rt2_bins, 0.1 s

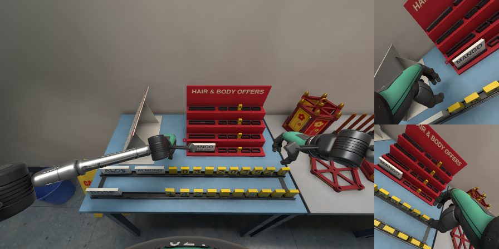R 379 -329 206, 1 0 -100, 100 0 1, 35, tips 15 22 124, 23 72 125, 6 72 125, -10 40 66, -21 39 60. L 458 67 105, 3 0 -100, -100 3 -3, 30, tips 15 -25 124, 24 -69 126, 6 -70 126, -10 -41 66, -22 -40 59. Base. Head 0 46. Camera 83 0 669, 69 0 -72, 0 -100 0

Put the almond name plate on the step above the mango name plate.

0 128 128 128 128 128 128 162 128 128 128 128 128 128 128 128 128 128 128 128 128 128 128 120 144 124 128 129 129 175 128 128 128 128 128 128 128 128 128 128 128 128 128 128 128 128 128 128 128 128
